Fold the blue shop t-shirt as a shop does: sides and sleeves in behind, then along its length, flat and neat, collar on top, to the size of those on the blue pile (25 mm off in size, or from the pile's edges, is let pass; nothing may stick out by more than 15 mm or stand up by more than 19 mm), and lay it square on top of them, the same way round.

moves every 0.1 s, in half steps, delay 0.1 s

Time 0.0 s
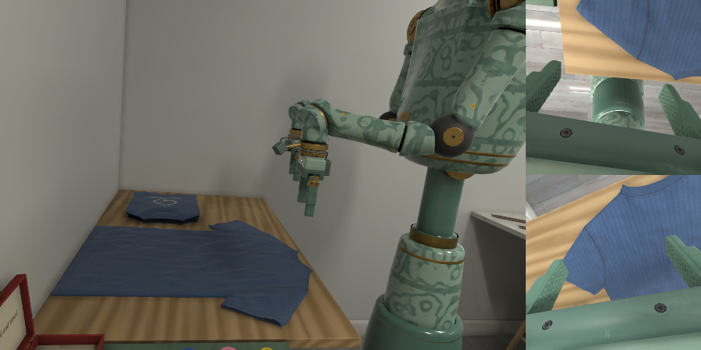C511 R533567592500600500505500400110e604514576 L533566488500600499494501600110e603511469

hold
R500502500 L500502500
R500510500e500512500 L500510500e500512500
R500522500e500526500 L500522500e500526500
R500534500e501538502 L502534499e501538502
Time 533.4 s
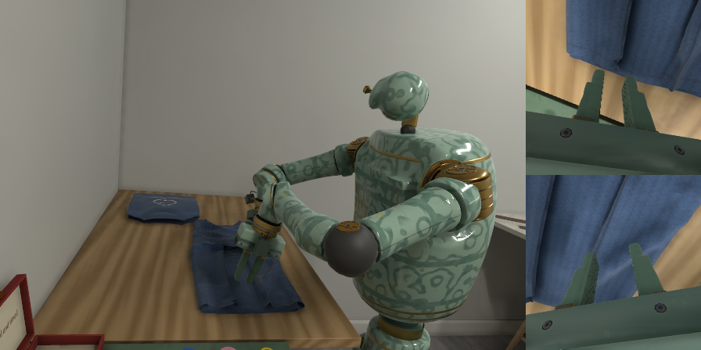C511 R511613524500600500565500576036e518570596 L500612478471595494594530519022e546562416

hold
hold
R494498494500496500497 L505498501502494499512
R487496489500492500500 L511498503502486499500
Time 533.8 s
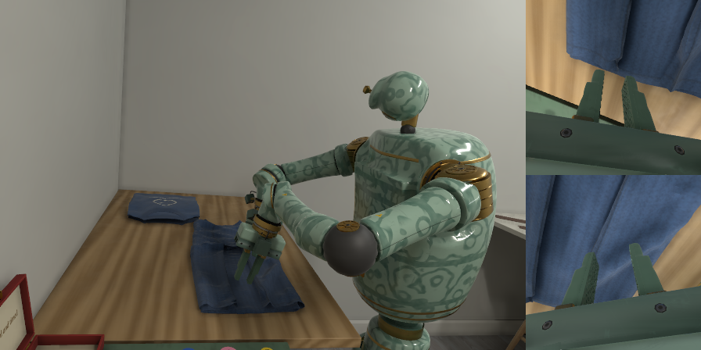C511 R511613524500600500565500576035e518570596 L500612478471596494593530520022e546562416

R482496485500490500500 L514498504503482498500
R481496483500488500500 L514498504504480500500
R480496482500486500500 L516498504504478500500
R478496478500486500500 L518498503505476497500
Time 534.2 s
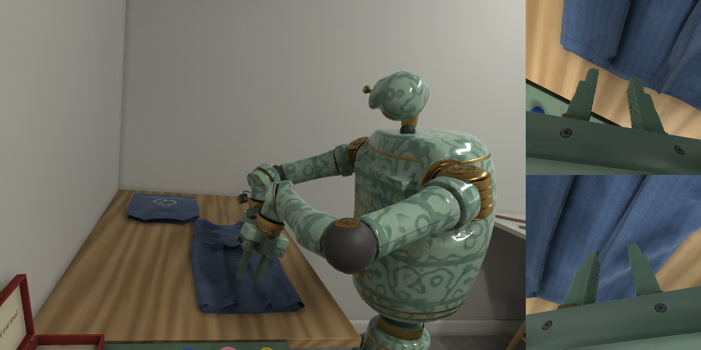C511 R507612521500600500558500581033e517570593 L503612479472596492590528533034e546561417

R475496477498484501500 L519498505505474497500
R474494476498484501500 L519498505505472497500
R473494474500484500500 L520498507506470499500
R474494471500482500500 L522498506508470498500
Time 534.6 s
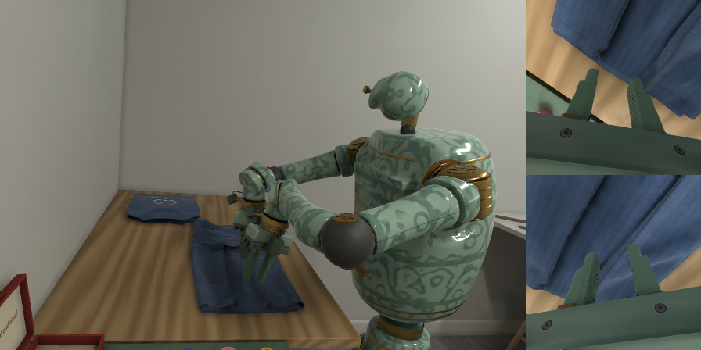C511 R501611516500600500548500588033e516570587 L507612480476597491582525552034e545559417

R473494469499482503500 L522498506507468496500
R474494467499482503500 L522500506507468496500
R474494464500480500500 L523500508506468499500
R475496461500480500500e501506451 L522500506506466499500
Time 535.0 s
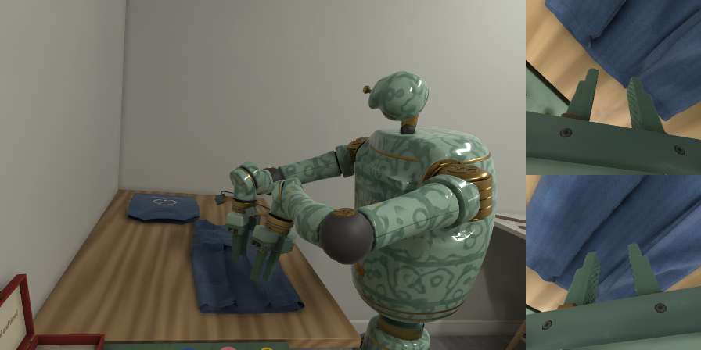C511 R496610509500600500535500594033e514570579 L511612482480598491567520571034e544557417

R476496459498480501500 L522502506507466496500
R480496458498480501500 L523502508507466496500
R482496457498482501500 L522504506508466498500e500502500
R484498456501482502500 L522504506508468498500e502506499
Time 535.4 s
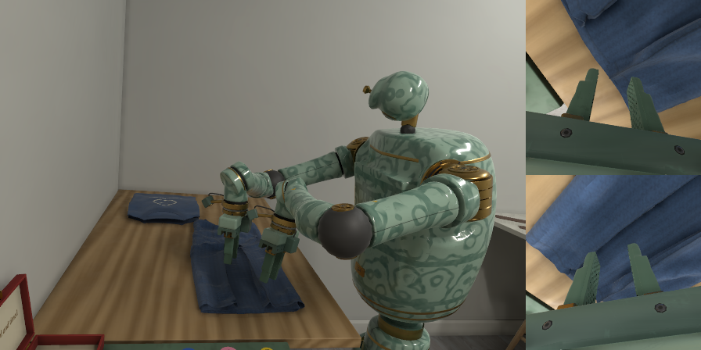C511 R491609500500600500521500598033e515570568 L516612483483598491547515587034e543555418

R486500455501480502500 L522506506507468496500
R488502456498480501500 L520508507507468496500
R490506459498482501500 L518508508506468499500
R494508462498482501500 L517508506506470499500
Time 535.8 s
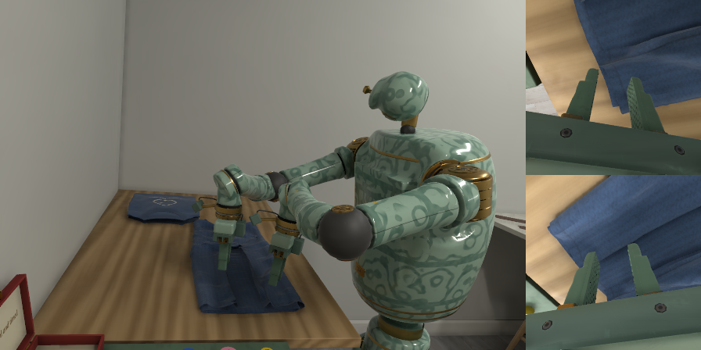C511 R488610491500600500506500600033e516569557 L520614484487599493525510596034e543555418

R495510464498482501500 L517508506506470499500
R499514466499484503500 L516510504505472497500
R502518471501486502500 L515508505505474497500
R502518476500486500500 L515508505506474499500
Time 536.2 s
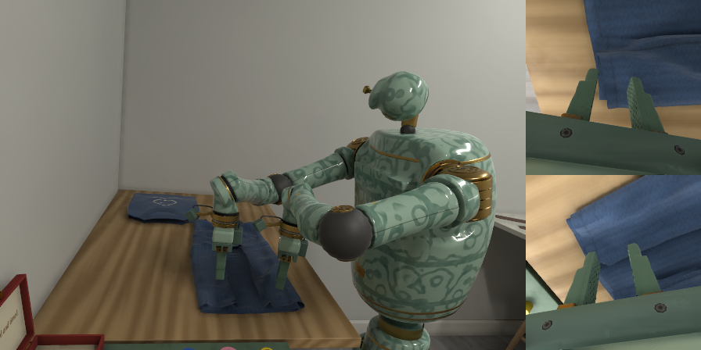C511 R487613483500600500494500600033e519569548 L524616486490599495503505600034e543555418

R503518477498486501500 L514508504506476499500
R505518481498488501500 L512508505505480497500
R505518485500490500500 L512508505503482498500
R504514486500490500500 L509506504503484498500
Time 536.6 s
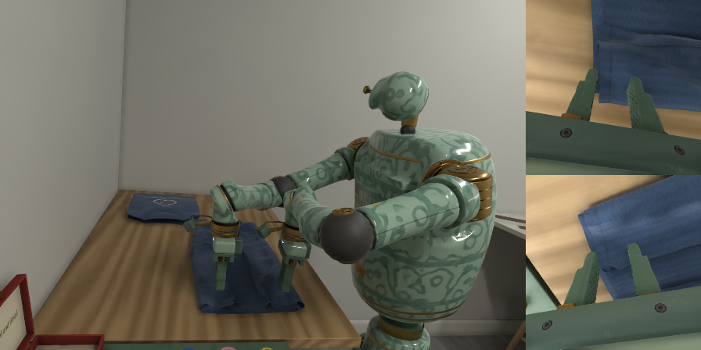C511 R487617478500600500484500599033e521569542 L526618487492600498486501599034e544556417

R502508492 L505502501
hold
hold
hold
hold
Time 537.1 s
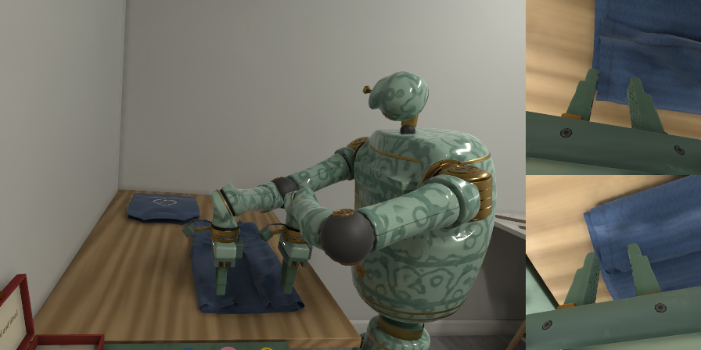C511 R488619477500600500481500598033e523569540 L527619487493600498481500598034e544557417

R502510499 L501512502e504516502
R502524499 L501524502
R502534499 L501532502499498503500
R502536499 L501536502
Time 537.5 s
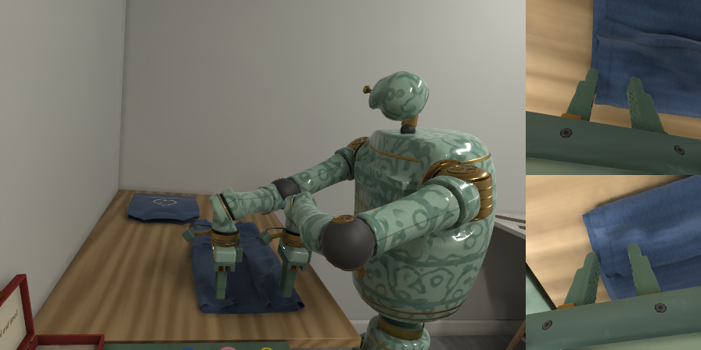C511 R488622477500600500481500598033e523570540 L527622487493600498481500598034e545560417

R502534499498498501500 L502534503
R502528499 L501528502
R502514499 L501516502
R502504499
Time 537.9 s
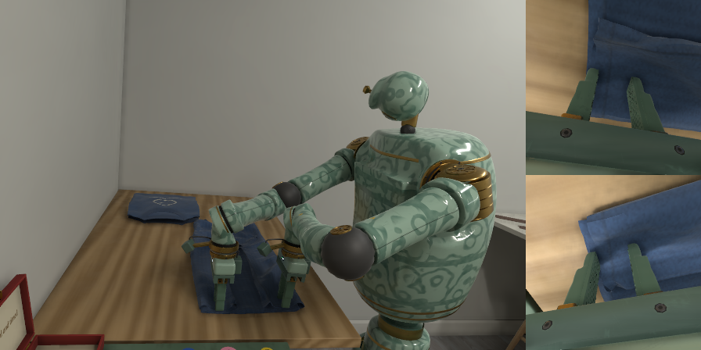C511 R488629476500600500480500598033e525573539 L527629487492600498480500598034e546564418

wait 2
L500500500
R501502502 L500502500
R501504502 L500504500
L500504500
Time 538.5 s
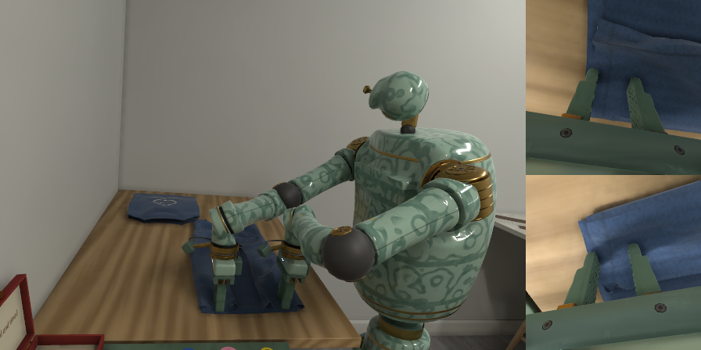C511 R488629476500600499480500598033e525573539 L527629487492600498480500598034e546565419

L500504500
hold
R500504500 L500504500
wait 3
R501504502500500500497 L500504500500500500496
hold
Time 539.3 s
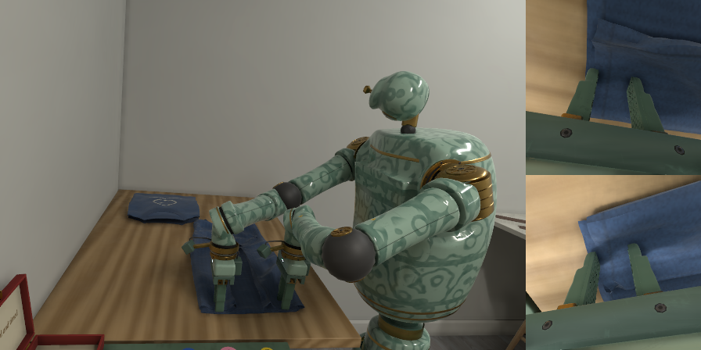C511 R488629476500600499480500598033e525573539 L527630487492600498480500598034e546565419

R500504500
hold
R501504502500500500496 L502504499500500500496
hold
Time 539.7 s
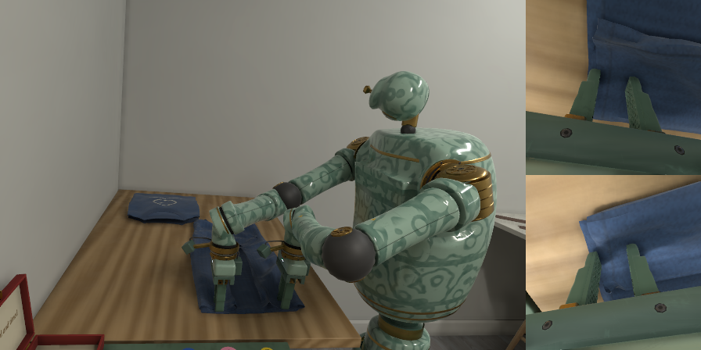C511 R488629476500600499480501598030e525573539 L527630487492600498480500598030e546565419

R501504502500500500497
hold
R500504500502502499497 L500504500500500500496
hold
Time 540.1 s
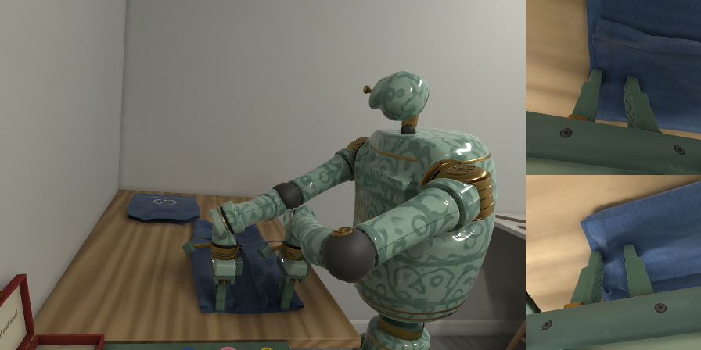C511 R488629476499600499480501598024e525573539 L527630487491600498480500598026e546565418

R501504502500500500500 L502504499500500500497
hold
R500504500500500500497 L501504502499500498497
R500504500
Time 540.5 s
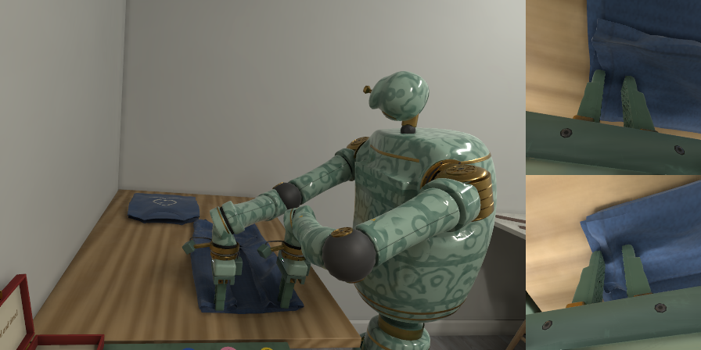C511 R488629476500600499480501598021e525573539 L527630487491600498480500598021e546565418

R501504502500500500497 L500504500500500500500
L502504499
R498504501500500500497 L502504499500500500496
hold
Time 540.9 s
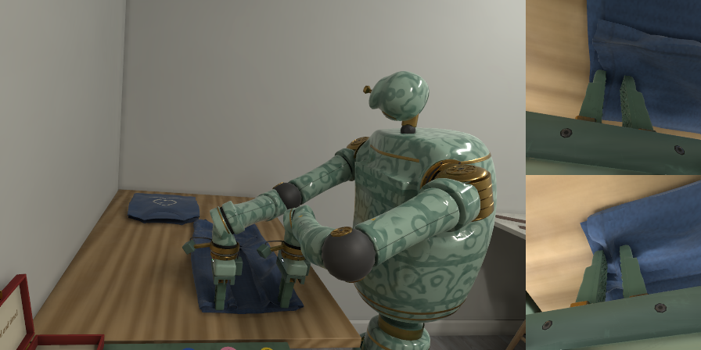C511 R488629476499600499480501598016e525573539 L527630487492600498480500598018e546565419

hold
R501504502
R501504502500500500496 L501504502500500500495
hold
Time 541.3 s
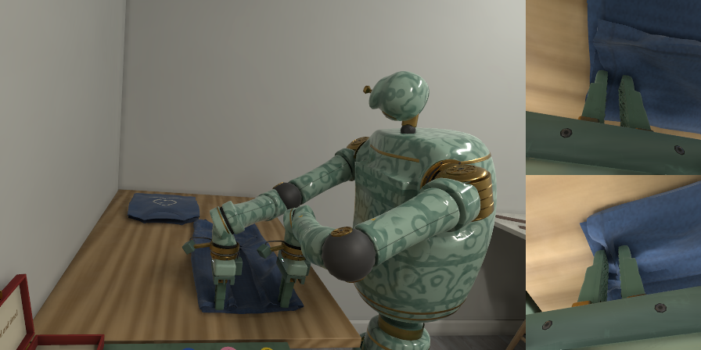C511 R488629476499600499480501598010e525573539 L527630487492600498480500598010e546565419

hold
hold
R498504501502500499497 L500504500500500500497
R498502501502500499506 L500504500500500500505
R501504502
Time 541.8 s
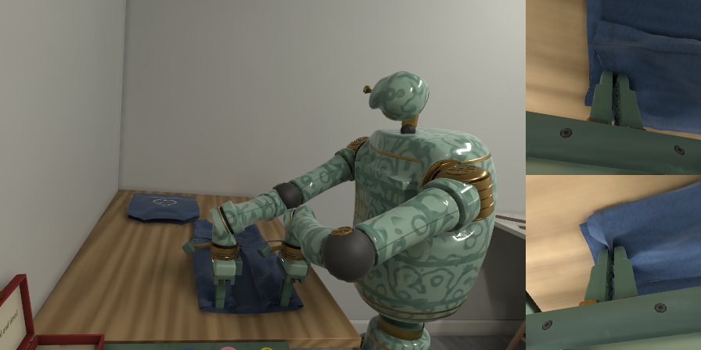C511 R488629476500600500480500598005e525573539 L527630487491600498480500598005e546565419

hold
R501504502500500500495 L502504499500500500495
hold
hold
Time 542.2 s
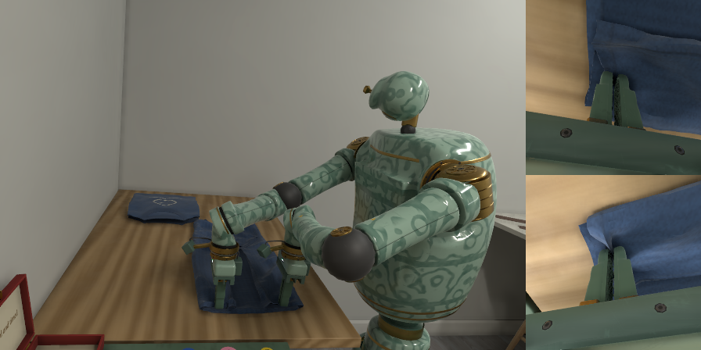C511 R488629476500600500480500598002e525573539 L527630487491600498480500598000e546565419

R500504500
hold
L500506500
hold
L500504500
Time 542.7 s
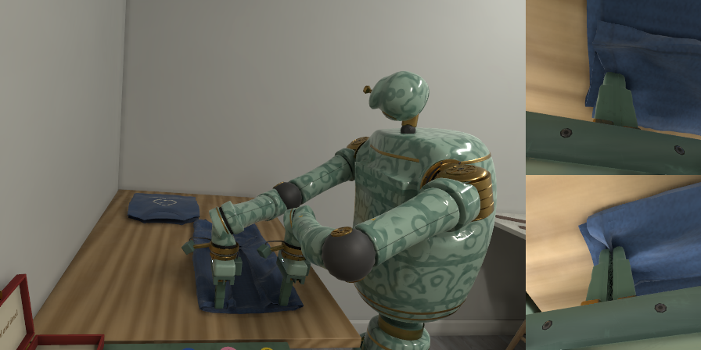C511 R488629476500600500480500598002e525573539 L527630487492600498480500598000e546565419

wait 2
R500500500500500500510 L502498499502500499500
R498494501500500500528 L500490500502500499524
R499486503 L499484503
R499480505500502500525 L500478507500500500540
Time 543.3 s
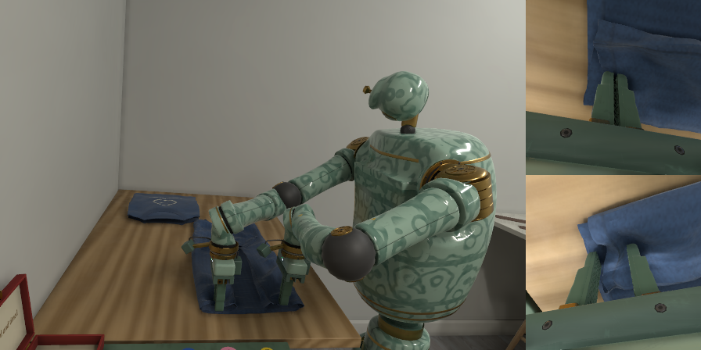C511 R488628476500600500480500598030e525573539 L527629487492600499480500598018e546565418

R499480510 L501480509500500500532
R499484510 L499484510
R500490507 L500492507
hold
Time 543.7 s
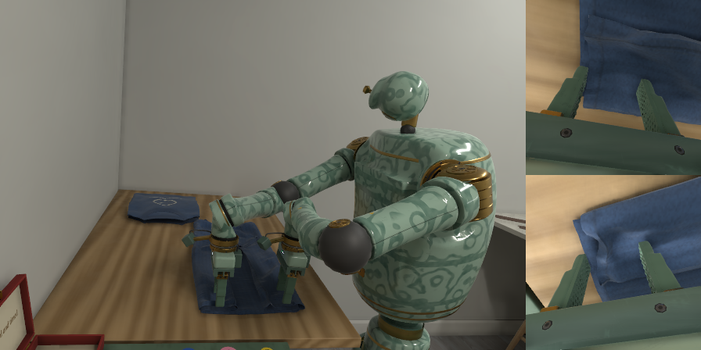C511 R487625478500600500481500598056e524572541 L527625489492600499480499598056e545562419

hold
R501500502
hold
L501498502
L499500503
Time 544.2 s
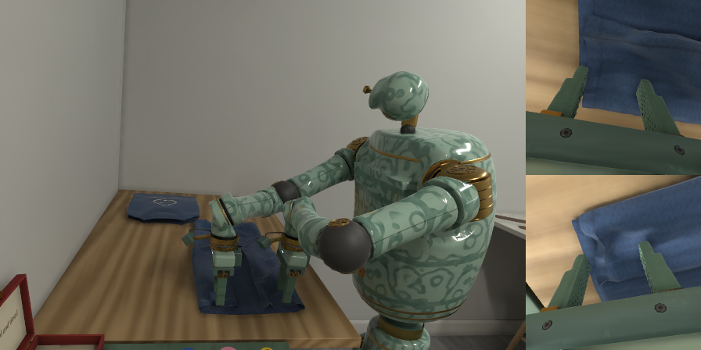C511 R487625478500600500481500598056e524572541 L527625489492600499480500598056e544562420

R500508504 L499508503
R501516509 L499516505
R499520510500498500500 L498518508499500498500
R499518510 L500518507
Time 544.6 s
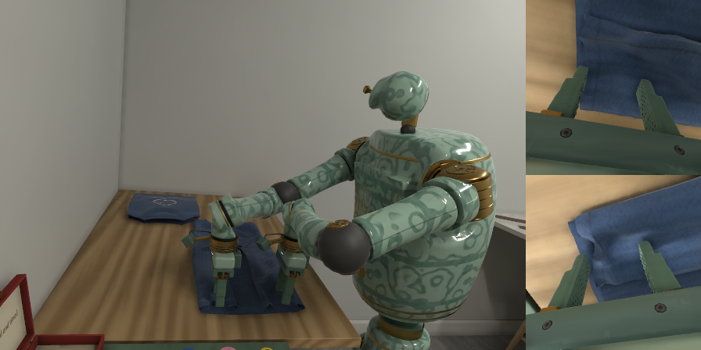C511 R487626479500600500481500598056e524573542 L526626490492600499480500598056e544563420

L499512503
R501502502
hold
hold
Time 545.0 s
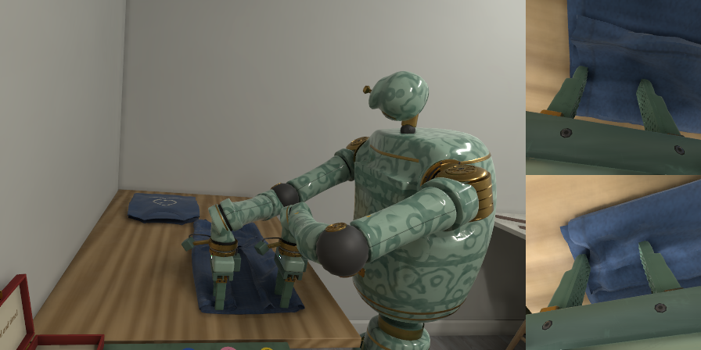C511 R487629480500600500480500598056e524575543 L526629491493600498480500598056e544565422

L501500502
R500502500 L501502502
R500504500 L503504501
L502506499
R501504502 L500506500
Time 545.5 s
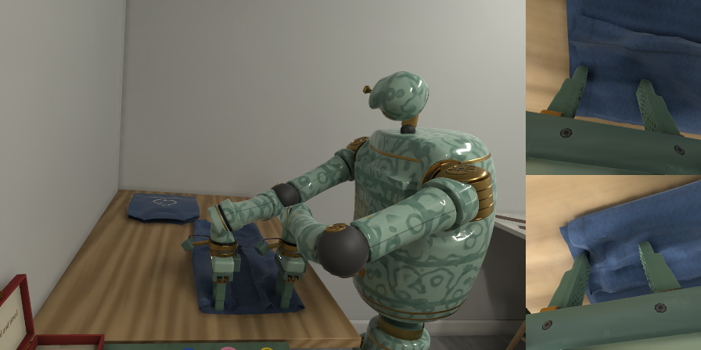C511 R487629480500600500480500598056e524575543 L526629491493600498480500598056e544565422

L500506500
hold
hold
R501506502500500500495 L500504500500500500495
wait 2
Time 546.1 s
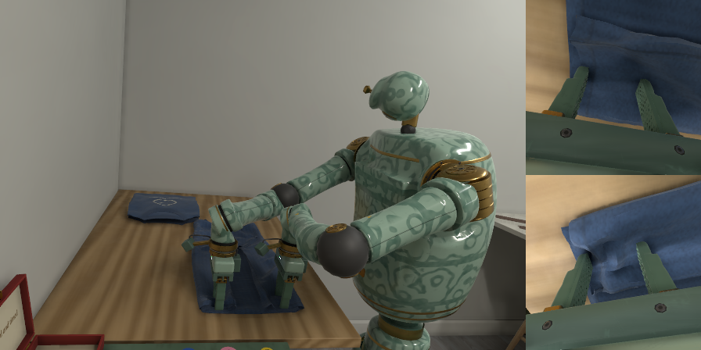C511 R487629480500600500480500598051e524575543 L526630491493600498480500598051e544565422

R500504500
R500504500500500500495 L500506500500500500494
hold
R501506502 L502504499
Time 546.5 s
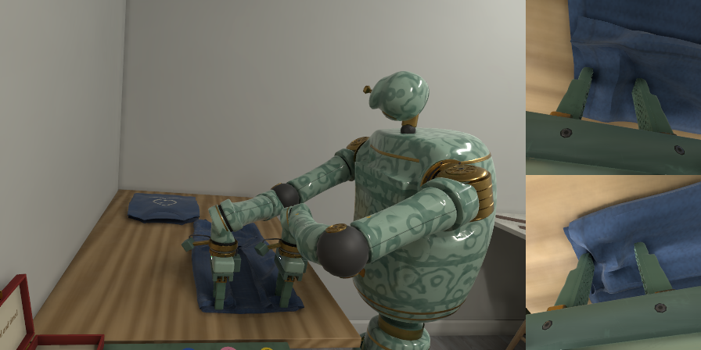C511 R487629480500600500480500598046e524575543 L526630491493600498480500598046e544565422

hold
R501504502500500500494 L500506500500500500495
hold
R500506500
L500504500
R501506502500500500495 L500504500500500500495
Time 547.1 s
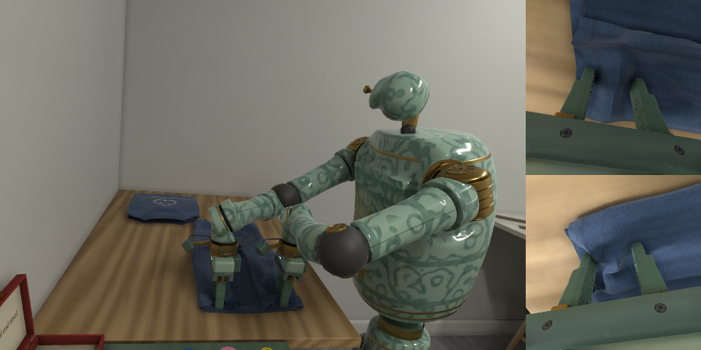C511 R487629480500600500480500598041e524575543 L526630491493600498481500598041e544565422

hold
R500504500
L502506499
R502506499500500500495 L502506499500500500494
hold
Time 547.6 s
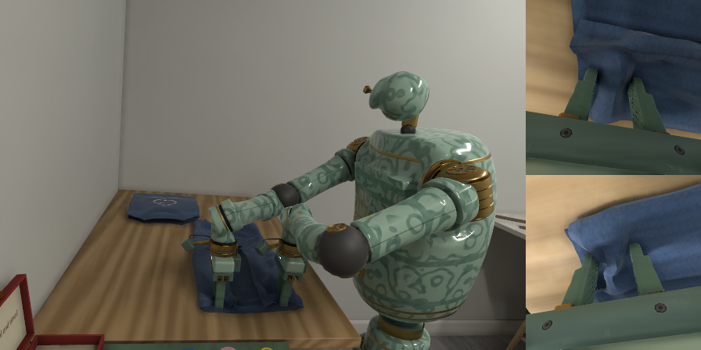C511 R487629481500600500480500598036e524575543 L526630491493600498481500598036e544565422

L500504500
hold
R501504502500500500494 L500506500500500500495
hold
hold
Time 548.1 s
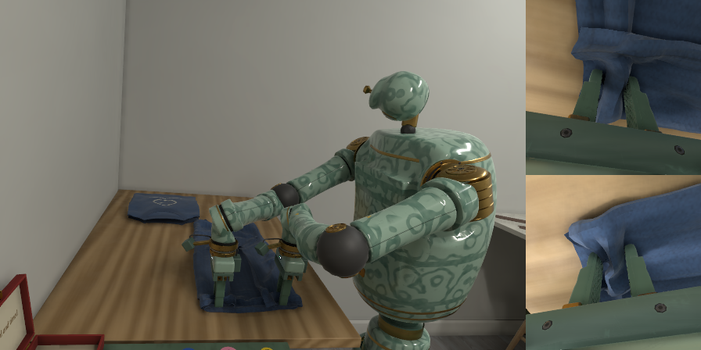C511 R487629481499600500480500598026e524575543 L526630491493600498481500598026e544565422

hold
R502506499499502498495 L502504499500500500495
hold
R500506500500500500500
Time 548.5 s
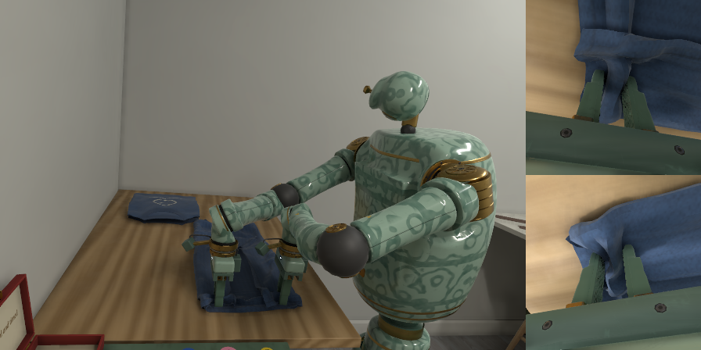C511 R487629481500600500480500598022e524575543 L526630491492600498481500598022e544565422

R500504500 L499506498
R502504499500500500494 L500506500500500500494
hold
R500506500
L502504499
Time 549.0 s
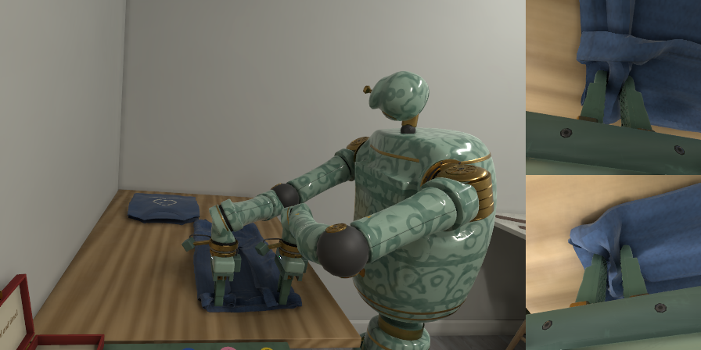C511 R487629480499600500480500598017e524575543 L526630491492600498481500598016e544565422

R500506500500500500494 L502504499500500500494
L500506500
R501504502
hold
R500506500500500500496 L500504500500500500496
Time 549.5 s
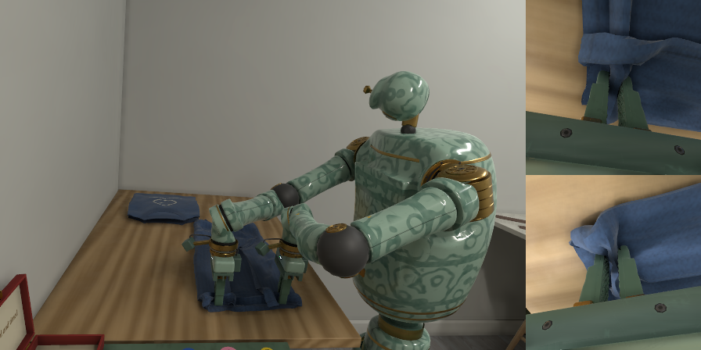C511 R487629480499600500480500598012e524575543 L526630491492600498481500598012e544565422

hold
hold
hold
L500506500
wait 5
L500504500
R501504502
hold
R500506500
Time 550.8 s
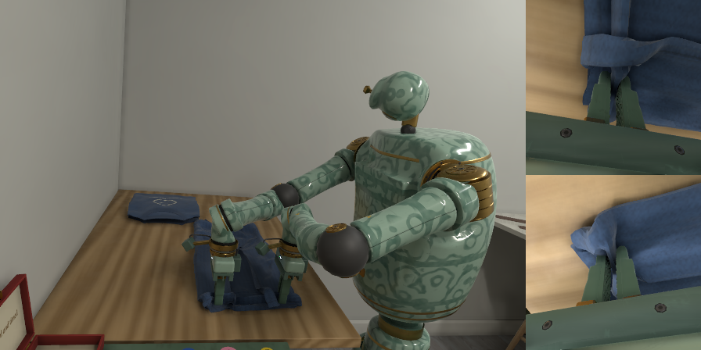C511 R487629481499600500480500598008e524575543 L526630491492600498481500598008e544565422

L500506500
hold
hold
hold
L500504500
hold
hold
hold
L500506500
hold
hold
hold
L500504500
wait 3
R500504500 L499506498
hold
hold
L500504500
R501506502
L500506500
hold
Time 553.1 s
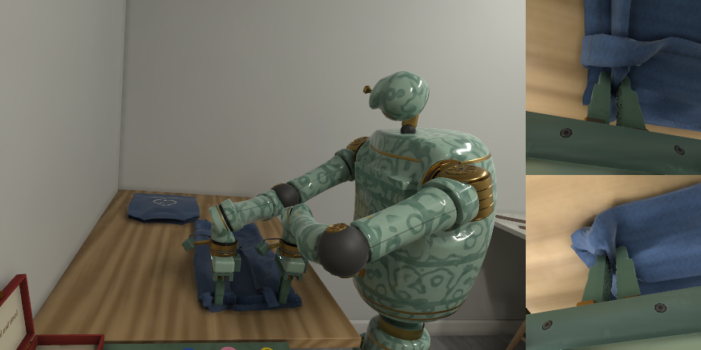C511 R487629481499600500480500598008e524575543 L526630491492600498481500598008e544565422

hold
hold
hold
hold
L500504500
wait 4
L500506500
hold
hold
L500504500
hold
hold
hold
L500506500
hold
hold
L499504498
hold
hold
hold
R500504500 L502502499
R502502499501502497500 L501500497
R501498495502500499500 L500496493
R503492489501500502500 L503492489
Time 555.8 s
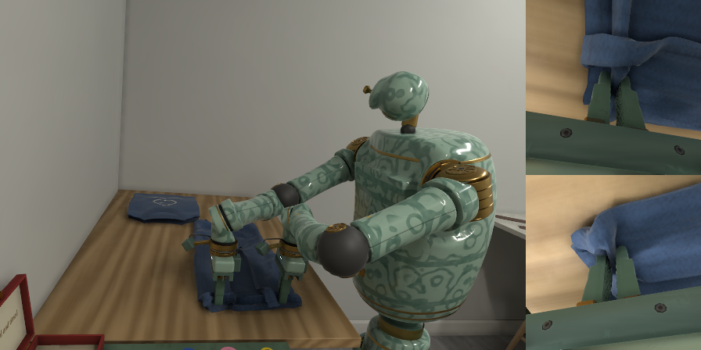C511 R487629481500600500481500598008e524575543 L526630491492600498481500598008e544565422

R504486484499500503500 L503486485
R504480479 L503480482
R503478477499500503500 L504478479
R505480476 L505482476499498498500
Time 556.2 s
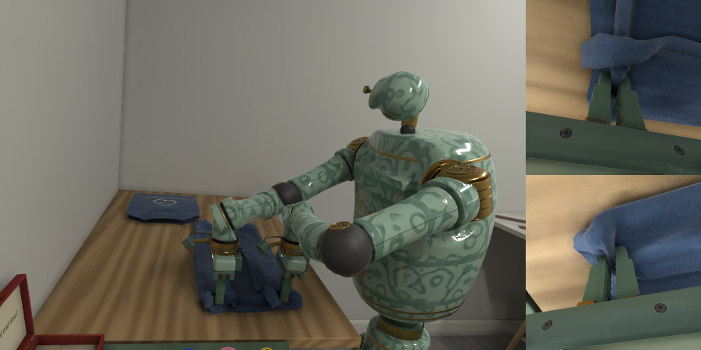C511 R488626477499600500480500598007e524573540 L527627488492600499481500598008e545563419

R504484479 L504484479
R503488482499500503500 L503488482
R503494489 L501492490
hold
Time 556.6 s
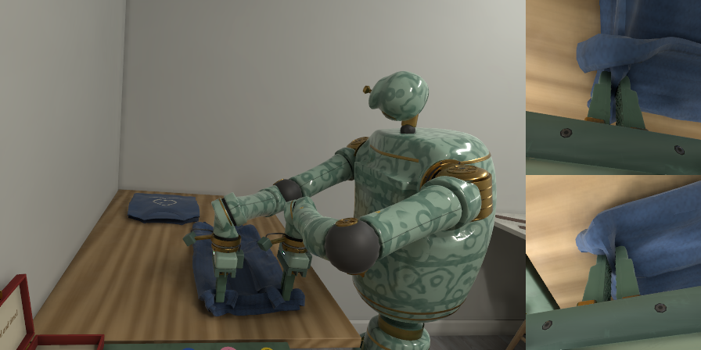C511 R488623473498600500480500598007e525570536 L527623483493600498480500598008e547560415

hold
hold
L503500501
hold
R499490505 L500492504
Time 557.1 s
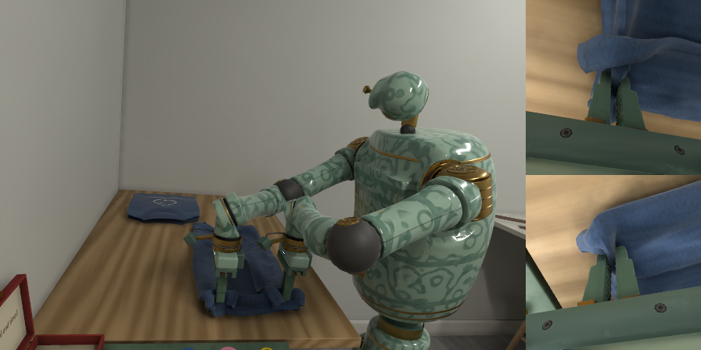C511 R488623472497600500480500598007e525570536 L527623483493600498480500598008e547559414

R496476514 L497478511
R495462519497500499500 L495464519498500501500
R493456525 L495456524
R493450527 L493450527
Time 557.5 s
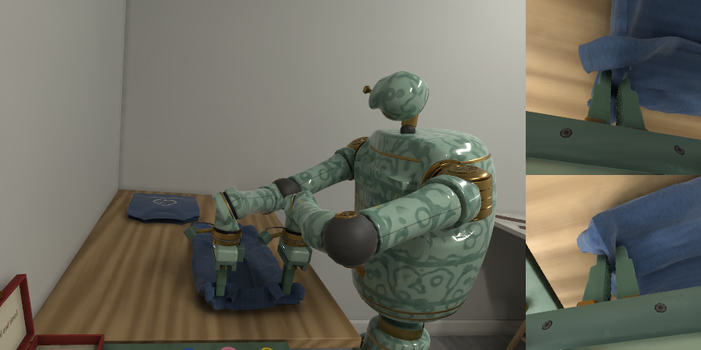C511 R488618475497600499481501598007e523570539 L527619485493600498480501598008e545556416

R492446530 L492444530497502499500
R492442535497500499500 L491442533
R490440538 L492442537e479458535
R489440541 L491442540497500499500e480460542
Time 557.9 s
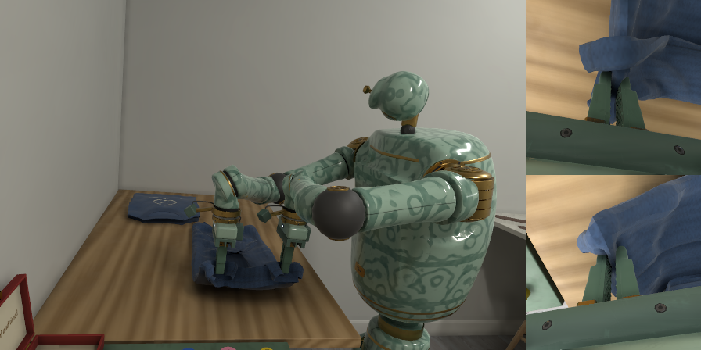C511 R486607481497600497480502598007e519567546 L525607491492600496481502598008e540546423

R490444543499500498500 L489444541
R489448545497500499500 L489448545
R489452545 L490452547498500501500
R489458545 L489458545
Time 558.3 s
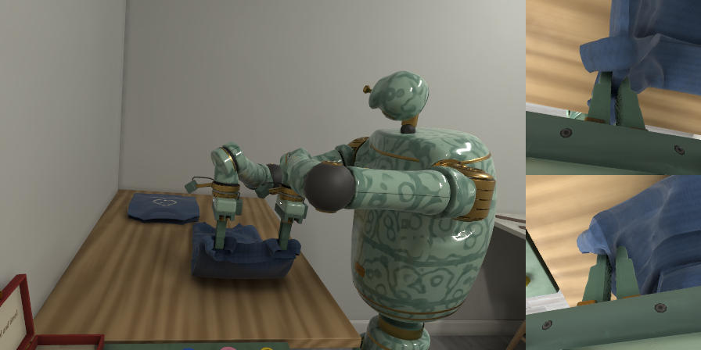C511 R484596489498600496481503598007e514562556 L523597499493600495481503598008e536537432

R488462544497500499500 L490464543
R491468540 L491468540
R492472535 L492474535
R495482524 L494482522498500501500
